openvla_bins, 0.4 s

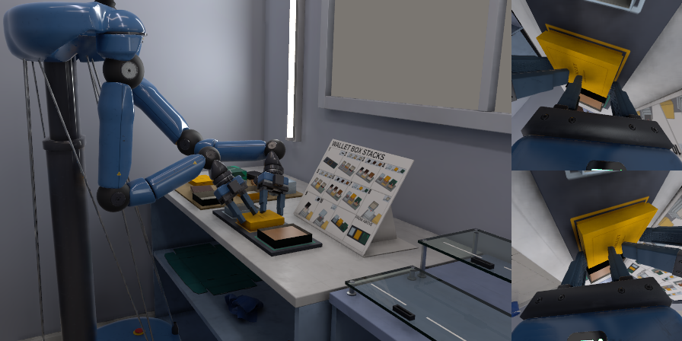R -25 142 1523, 57 82 -8, 74 -47 48, 41. L 52 132 1562, -6 91 -41, 89 24 39, 52. Base. Camera 513, 1 -98 -21

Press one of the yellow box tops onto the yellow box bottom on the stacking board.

128 128 128 128 128 128 107 128 128 128 128 128 128 138 128 128 128
